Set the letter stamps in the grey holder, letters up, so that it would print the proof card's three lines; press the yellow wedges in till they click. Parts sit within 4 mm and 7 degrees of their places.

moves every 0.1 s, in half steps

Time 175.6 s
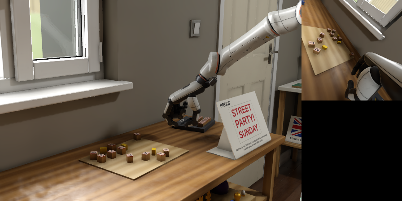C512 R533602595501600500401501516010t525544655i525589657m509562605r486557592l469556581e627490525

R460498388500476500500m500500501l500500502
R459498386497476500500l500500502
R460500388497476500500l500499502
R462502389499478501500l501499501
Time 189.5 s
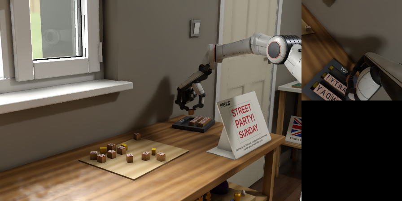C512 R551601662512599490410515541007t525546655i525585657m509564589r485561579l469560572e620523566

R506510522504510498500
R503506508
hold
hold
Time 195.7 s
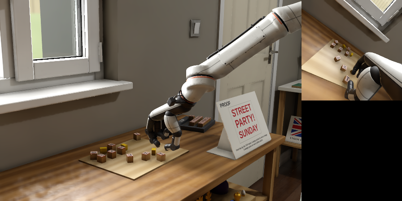C512 R513606539500600501432499573012t525543655i525590657m509562605r486557594l470555585e625486503

hold
R503500500
hold
hold
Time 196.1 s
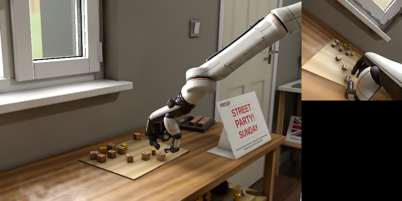C512 R513607538500600500432499573012t525543655i525590657m509562605r486557594l470555585e625487503

hold
hold
R503500503
R502500504
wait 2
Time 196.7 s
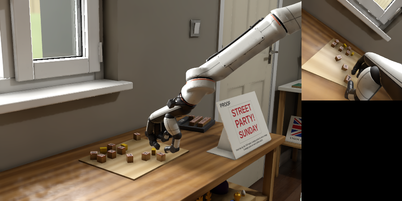C512 R513607539500600500432500573012t525543655i525590657m509562605r486557594l470555585e625487503

R499508499
R496518499497502500500
R497518500
R499512501
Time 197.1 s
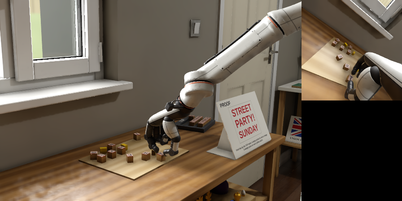C512 R512610538500600499432501574012t525543655i525590657m509562605r486557594l470555585e622488504

hold
hold
hold
Rt500504500i500497500
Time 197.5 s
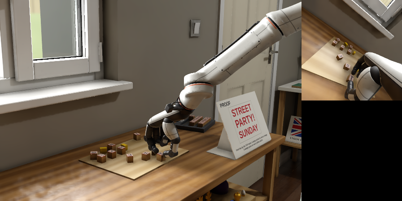C512 R512611538500600499432501574012t525543655i525590657m509562605r486557594l470555585e621488504

Rt500506500i500495500
Ri500495500
Ri501495500
Rt500500499i500497499
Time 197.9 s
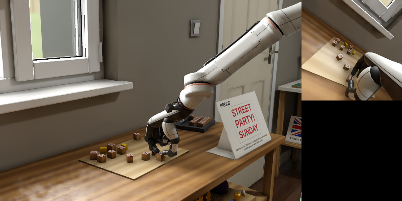C512 R512611538500600499432500574006t525547655i525587657m509562605r486557594l470555585e622488504

Rt500505496i501494496m500500496r500501497l501501497
Rt501510494i502490494m500499495r500500496l501501496
Rt501511495i502490495r500500496
Rt501513495i502489495m500500495r500500496l501501496
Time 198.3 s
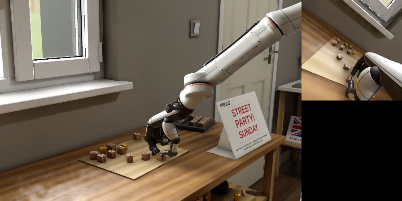C512 R512611538500600499432501574006t524546655i526586656m509561600r486557590l470556581e622488504

R503490500m500500495r500500496
R503478500r500501496l501501497
R501462501i502488495m500500496r500501496l500501497
R501456501m500500496r500501496l500500497
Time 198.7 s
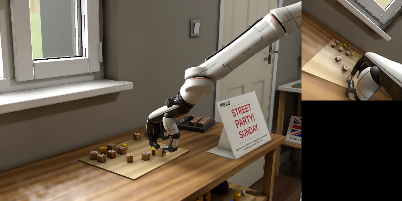C512 R512606539500600499432500574006t524547655i525586657m509561594r486558584l470558577e624487503

R501468501m500500496r500501496l500501497
Rt502512494i502488494m500501497r499501497l500501497
hold
Rm500502498r499502498l500501498
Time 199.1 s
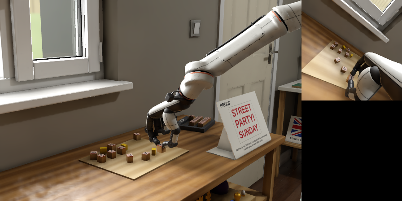C512 R512603539500600499432500574006t525547655i525586657m509562591r486559581l469559573e626486503

R503498503
R505490513
R511484527500498500500
R517484552499496499500
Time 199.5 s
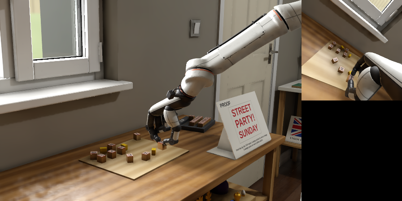C512 R513601543500600499431501573007t525547655i525586657m509564590r485560580l469560572e627486503

R523488574497494500500
R531492595497494500500
R537494609499492499500
R537496618497492497500
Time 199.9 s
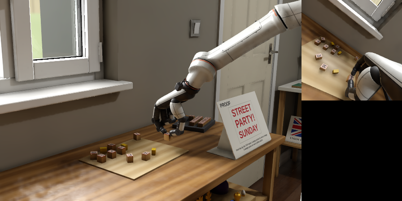C512 R520600564501600497427503569007t525547655i525586657m509564589r485560580l469560572e629486508

R536496616497492497500
R537498618499490499500
R537498612499490499500
R538498616500490497500
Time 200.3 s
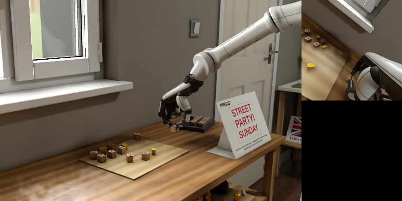C512 R527600589504600494423507563007t525547655i525586657m509564589r485560580l469560572e627488517

R537498618500490497500
R537498615500490497500
R538498616500490497500
R538498616500490497500
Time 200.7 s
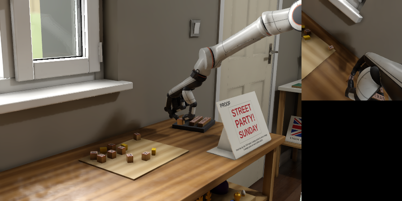C512 R535600615507600493418510556007t525547655i525586657m509564589r485560580l469560572e624493530

R535500614499490499500
R536498616499490499500
R535498614500492497500
R537500615500492497500
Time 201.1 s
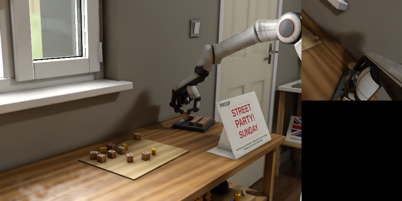C512 R543600641510599492414513550007t525547655i525586657m509564589r485560580l469560572e621503547

R535502611500492497500
R531506593500494497500
R522506570500496500500
R512510542
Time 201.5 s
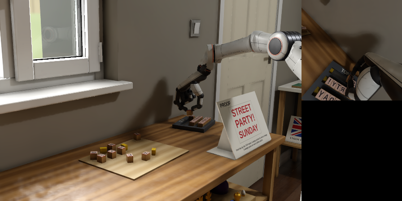C512 R549602659511599490412515545007t525547655i525586657m509564589r485560580l469560572e619519562

R508510521503500500500
R503506506
hold
hold
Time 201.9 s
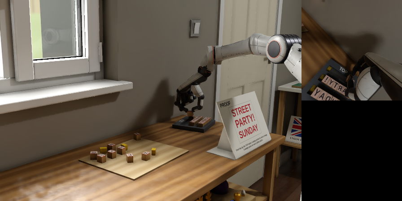C512 R550603661512599491412514545007t525547655i525586657m509564589r485560580l469560572e619521564

hold
hold
hold
R497496494
hold
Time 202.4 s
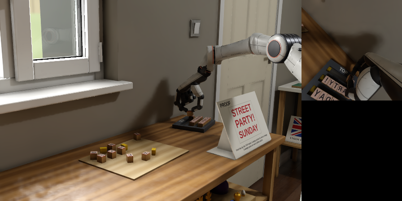C512 R550603661512599492412514545007t525547655i525586657m509564589r485560580l469560572e619521564

hold
hold
R504502496499500501500
R507506496
R507512496
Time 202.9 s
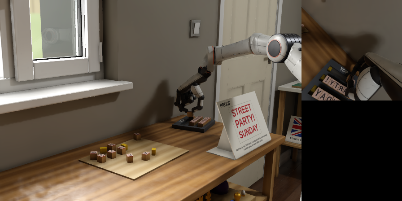C512 R550604661511599491412514545007t525547655i525586657m509564589r485560580l469560572e620521564

R503514497
R501514499
R500512500
R497506500
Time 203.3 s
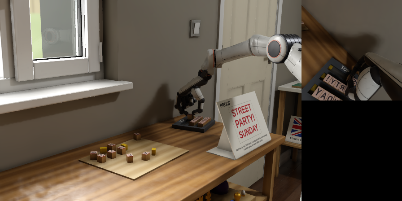C512 R550607661511599491412514545007t525547655i525586657m509564589r485560580l469560572e619521565

R496502502500500503500
R499502499503500508500
R506504497507500513500
R510502498509500514500
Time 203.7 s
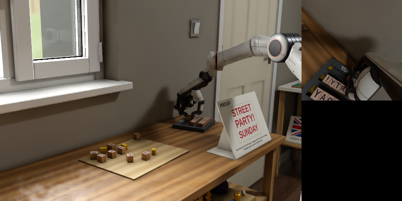C512 R550609661506600493411509545007t525547655i525586657m509564589r485560580l469560572e621519564

R510502501506500514500
R508500500503502508500
hold
hold
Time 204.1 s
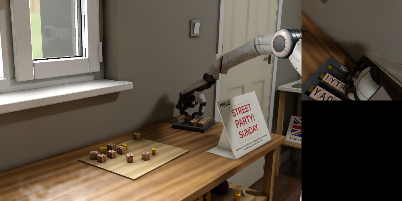C512 R550609662500600496411501546007t525547655i525586657m509564589r485560580l469560572e623517562

Rt501509496i502491495r500501499
Rt500503499i500497499
Rt500499500i500501500r500499500
Rt500498500r500499500
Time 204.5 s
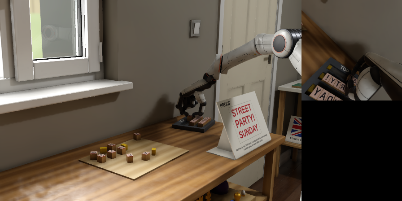C512 R551609662500600496411502546007t525547655i525586657m509564589r486560579l469560572e623516562

Ri500502500
Ri500502500m500500501r500500501l500500501
Rm500499505r500499502l501498503
R500486497500498500500m500498509r500498508l500498505
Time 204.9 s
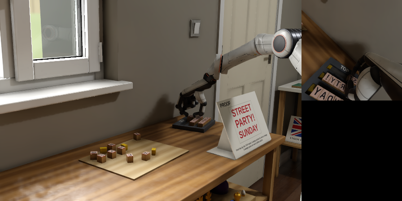C512 R551609662500600496411502546010t525545655i525588657m509563590r486559580l469559573e623517562

R497474492500494500500m500498510l501497508
R488468469500490500500m500500509
R476470441500484500500t499498500i499502500m500500506r500500503l500501504
R464476416503474500500m499501504r500500503l501500502
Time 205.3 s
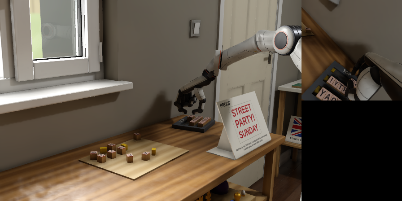C512 R549605657500600496409502541009t525545655i525588657m509562602r486557588l469556581e623513559

R458486399501468499500r500500503l501500502
R453494392500466500500r500500503l501498503
R453496389497464500500m500500501r500500503l500499502
R453498389497462500500
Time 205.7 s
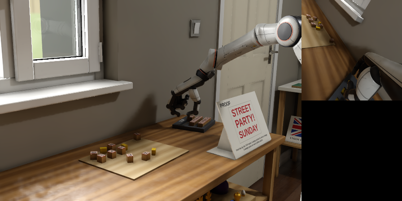C512 R538602633501600498401501515012t524542655i524590657m509562605r486557592l470555584e621505550

R453498389499460501500
R453498392499460501500r500500501l501500500
R452498391497460500500
R453498392497460500500
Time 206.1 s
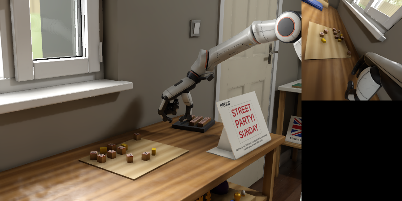C512 R527602609501600500401501485012t524542655i524590657m509562605r486557594l470555585e618502543

R455498391497458500500
R455498391497458500500
R452500391497460500500
R453500389499460501500
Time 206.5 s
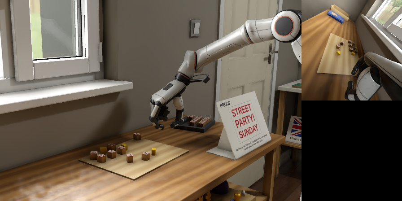C512 R518602589501600500409501458012t524542655i524590657m509562605r486557594l470555585e612502537

R455498391499462501500
R453496392497462500500
R453498392497464500500
R452502391497466500500
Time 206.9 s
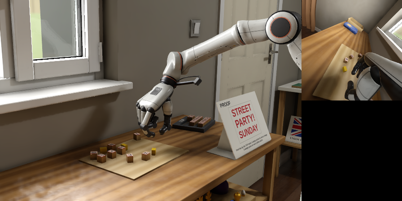C512 R508602565501600501425501434012t524542655i524590657m509562605r486557594l470555585e606503531

R455504396499468501500
R462510412499474501500
R473514430497480503500
R485516461496488502500
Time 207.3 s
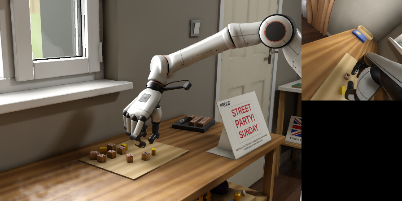C512 R498604542500600501443501418012t524543655i524590657m509562605r486557594l470555585e599506526

R494516483497494500500
R498510496
hold
hold
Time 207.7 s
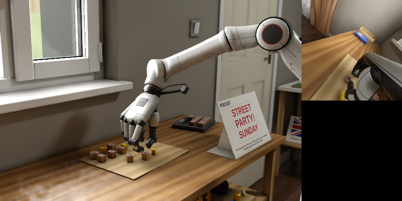C512 R497607540501600500445501416012t524543655i524590657m509562605r486557594l470555585e597507526

hold
hold
hold
R503500503
hold
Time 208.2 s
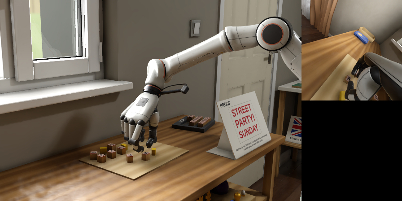C512 R497607540500600500445500416012t524543655i524590657m509562605r486557594l470555585e597507527

R504498501
hold
hold
hold
R503508497
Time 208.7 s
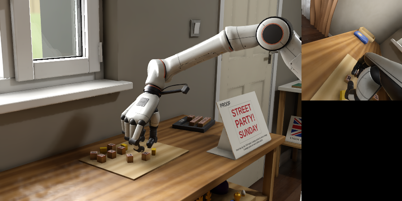C512 R497607540500600500445500416012t524543655i524590657m509562605r486557594l470555585e597507527

R504518493499500501500
R504520493
R501512499
R501506501
